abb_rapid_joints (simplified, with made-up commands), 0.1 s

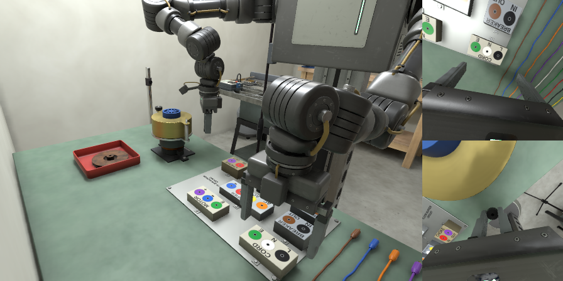R joints 86 42 -118 133 -69 -23 39, 346 -273 942, 1 0 -100, -66 -75 0, 23. L joints 42 -9 0 67 -18 -110 23, 640 153 959, 0 0 -100, 0 100 0, 110. Torso joints 863. Base. Camera 956 278 1253, -69 -60 -40, -67 74 3
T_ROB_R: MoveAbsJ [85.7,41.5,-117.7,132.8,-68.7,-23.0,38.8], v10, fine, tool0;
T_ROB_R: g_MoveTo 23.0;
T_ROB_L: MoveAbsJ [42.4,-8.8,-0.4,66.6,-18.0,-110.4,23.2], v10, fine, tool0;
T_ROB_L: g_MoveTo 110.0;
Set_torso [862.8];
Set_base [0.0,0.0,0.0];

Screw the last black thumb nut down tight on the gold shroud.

T_ROB_R: MoveAbsJ [90.2,41.7,-117.0,134.7,-69.9,-18.7,14.2], v200, fine, tool0;
T_ROB_R: g_MoveTo 0.0;
T_ROB_L: MoveAbsJ [42.5,-8.9,-0.4,66.9,-18.0,-110.7,23.2], v20, fine, tool0;
Set_torso [861.1];
Set_base [-0.2,0.0,0.0];
